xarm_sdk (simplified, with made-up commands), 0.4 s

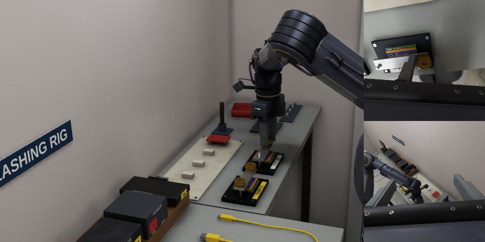R 327 -115 583, 59 70 -41, 77 -64 1, 110. L 406 99 51, -1 0 -100, -23 -97 0, 34. Camera 69 1428 619, 38 -86 -35, -92 -39 -5
right.set_servo_cartesian([326.5, -114.7, 583.3, 178.4, -65.8, 51.4])
right.set_gripper_position(850)
left.set_servo_cartesian([405.9, 99.4, 50.7, 180.0, 0.6, -13.2])
left.set_gripper_position(261)

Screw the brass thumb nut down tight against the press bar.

right.set_servo_cartesian([326.4, -115.0, 583.4, 178.5, -65.9, 51.3])
left.set_servo_cartesian([405.6, 100.0, 51.0, 180.1, 0.3, 41.3])
